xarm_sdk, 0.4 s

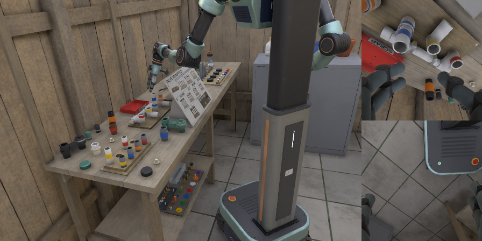R 119 -236 750, 0 0 -100, 0 100 0, 126, tips 0 -75 146, 12 74 147, -12 74 147. L 512 460 963, 5 37 -93, -98 19 2, 44, tips 0 31 145, 12 -31 146, -12 -30 147. Base. Camera -944 830 1451, 84 -32 -43, -39 -92 -8
right.set_servo_cartesian([119.3, -236.5, 749.7, 179.9, 0.0, -179.9])
right.set_gripper_position(850)
right.move_thumb(0.0, -74.9, 145.6)
right.move_index(11.5, 73.6, 146.7)
right.move_middle(-11.5, 73.6, 146.7)
left.set_servo_cartesian([512.3, 459.5, 963.3, 178.7, 22.1, -101.5])
left.set_gripper_position(297)
left.move_thumb(0.0, 30.8, 145.3)
left.move_index(11.5, -30.7, 146.2)
left.move_middle(-11.5, -29.8, 146.8)
base.move(0.0, 0.0, 0.0)

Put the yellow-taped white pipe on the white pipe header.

right.set_servo_cartesian([119.0, -235.6, 750.0, 179.9, 0.1, -179.9])
left.set_servo_cartesian([428.0, 524.3, 956.6, 178.5, 22.8, -93.8])
left.set_gripper_position(300)
left.move_thumb(0.0, 31.6, 145.3)
left.move_index(11.5, -30.4, 146.1)
left.move_middle(-11.5, -30.5, 146.9)
base.move(0.1, 0.0, 0.0)
